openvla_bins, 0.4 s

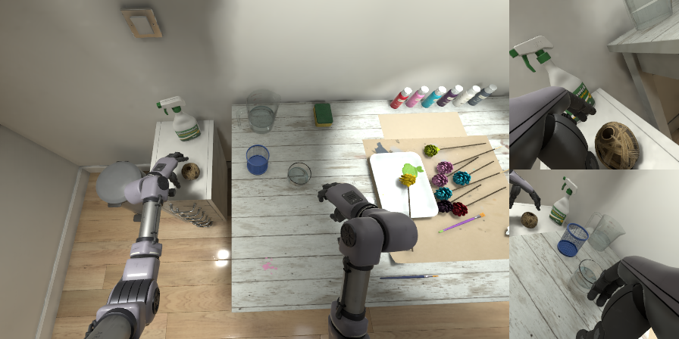R 215 109 672, 0 36 93, -38 -86 34, 40, tips 15 19 124, 23 74 125, 5 74 125, -13 74 122, -34 75 109. L -296 10 927, 16 21 96, -14 97 -19, 96, tips 15 12 123, 26 -105 124, 5 -106 125, -16 -106 122, -40 -102 103. Base. Camera 1587, 0 -36 -93

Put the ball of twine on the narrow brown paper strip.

128 128 128 128 128 128 108 128 128 128 128 128 128 128 128 128 128 128 128 128 128 128 145 125 167 128 128 128 255 128 128 128 128 128 128 128 128 128 128 128 128 128 128 128 128 128 128
